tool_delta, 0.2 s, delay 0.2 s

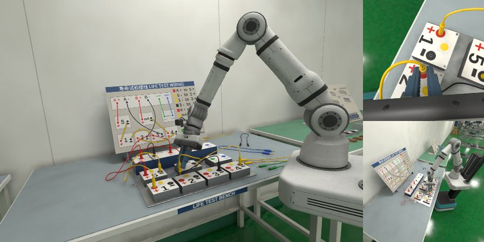R -22 321 779, -36 81 -46, -78 0 62, 11. Base. Camera 421, -1 19 98, 100 7 0

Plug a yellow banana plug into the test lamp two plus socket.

R495499507500500500489 B500500500
